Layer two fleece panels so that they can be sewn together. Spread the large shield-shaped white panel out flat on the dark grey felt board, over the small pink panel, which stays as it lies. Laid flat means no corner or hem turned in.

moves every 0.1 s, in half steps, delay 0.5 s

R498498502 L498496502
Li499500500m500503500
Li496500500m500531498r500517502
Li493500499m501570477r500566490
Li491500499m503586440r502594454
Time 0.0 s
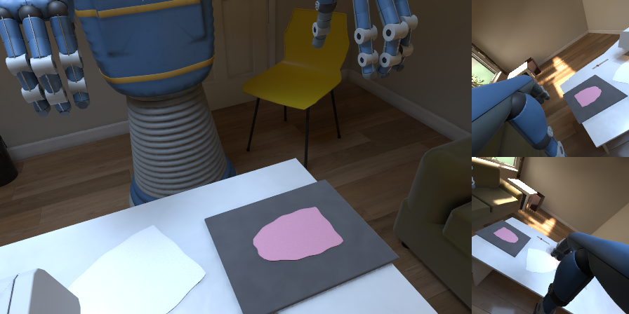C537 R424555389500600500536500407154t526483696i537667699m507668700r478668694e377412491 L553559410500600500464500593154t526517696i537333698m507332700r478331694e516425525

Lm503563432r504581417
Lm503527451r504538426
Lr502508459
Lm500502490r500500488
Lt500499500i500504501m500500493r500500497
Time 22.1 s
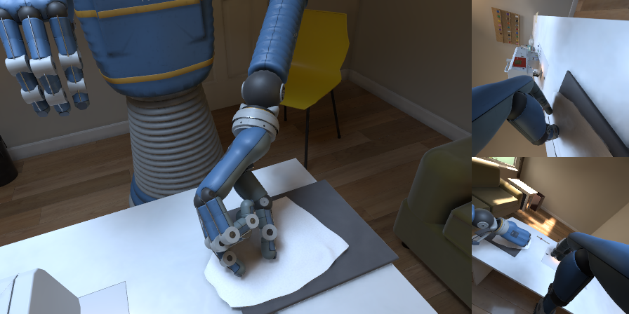C537 R424555389500600500536500407154t526483696i537667699m507668700r478668694e377412491 L502621338535567434588501547018t528455698i528393701m511430620r482435606e531530492

Re506510483 L535492555e515448510
L532492548e505452507
L527492544e513474510
L514494534e517500510
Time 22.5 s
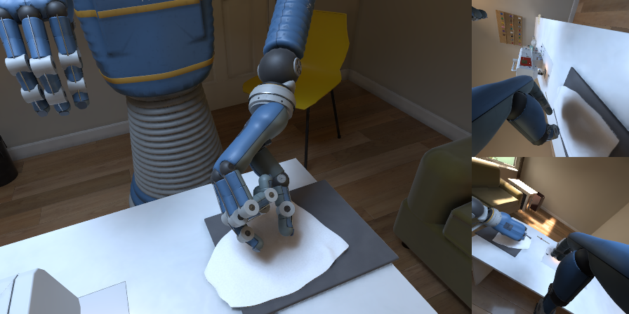C537 R424555389500600500536500407154t526483696i537667699m507668700r478668694e377412491 L511613345534566433588502547018t528456698i528394700m511430620r482435606e540515495

Le511516505
L494496513e504520501
Le500520498
L493496509
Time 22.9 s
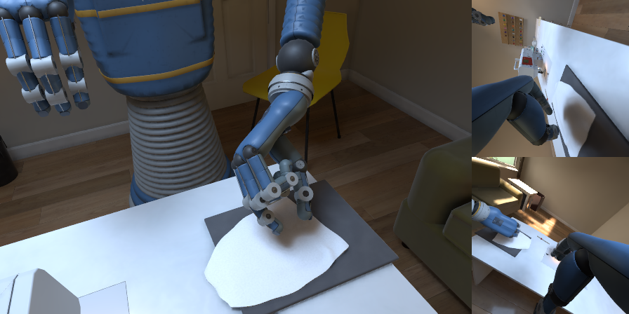C537 R424555389500600500536500407154t526483696i537667699m507668700r478668694e377412491 L520612352534566433588502547018t527456698i528394700m511430620r482435606e545503497

hold
L493496507
Re504510482 L496500503502498500500e527566513
L505502505506498503500e546602532
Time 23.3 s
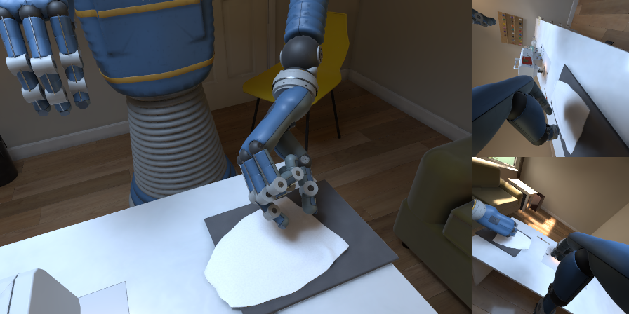C537 R424555389500600500536500407154t526483696i537667699m507668700r478668694e377412491 L522612354534567434588502547018t527456698i528394700m511430620r482435606e547500499

L519500508507500505500e552616539
L523496511507504505500e540606535
L521496511507506507500e525594527
L513504506507504507500e502578512
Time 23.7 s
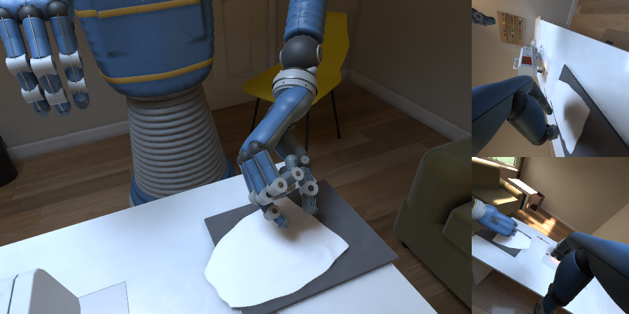C537 R424555389500600500536500407154t526483696i537667699m507668700r478668694e377412491 L522612354535567434588501547018t527456698i528394700m511430620r482435606e546500499

L506512501509502507500e482568496
L496518499509502507500e471558486
L494512499
hold
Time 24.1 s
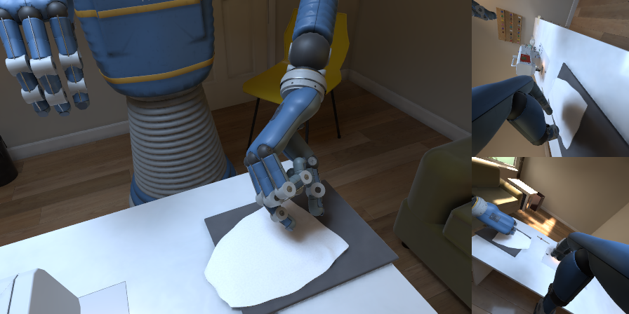C537 R424555389500600500536500407154t526483696i537667699m507668700r478668694e376412491 L526613354533572438588500547018t527456698i528394700m511430620r482435606e554513504

hold
hold
hold
hold
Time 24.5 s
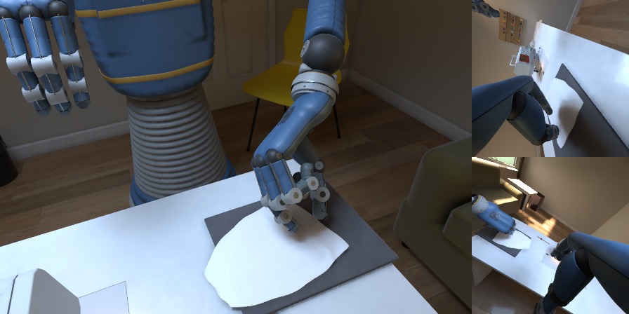C537 R424555389500600500536500407154t526483696i537667699m507668700r478668694e377412491 L527616354529576442589501545018t527456698i528394700m511430620r482435606e554523505

hold
L498494500
L498494500
L498494500
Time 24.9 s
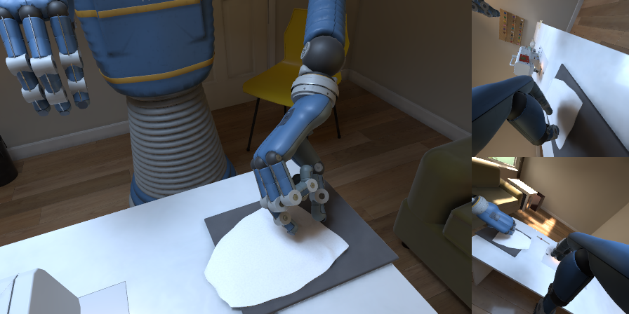C537 R424555389500600500536500407154t526483696i537667699m507668700r478668694e377412491 L527617354528577442589501545018t527456698i528394700m511430620r482435606e554524505

hold
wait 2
L497508506
L499518508498502498500
L499526508
